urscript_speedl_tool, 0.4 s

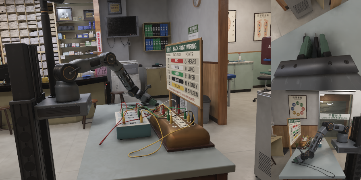R 126 367 1559, 84 50 -21, -24 -1 -97, 23. Base. Camera 390, -1 16 99, 100 6 0

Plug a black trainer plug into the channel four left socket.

speedl(in_tool([0.000, 0.000, 0.000, 0.01, 0.00, -0.02]), a=5)
rq_move(250)
set_base([0.000, 0.000, 0.000])
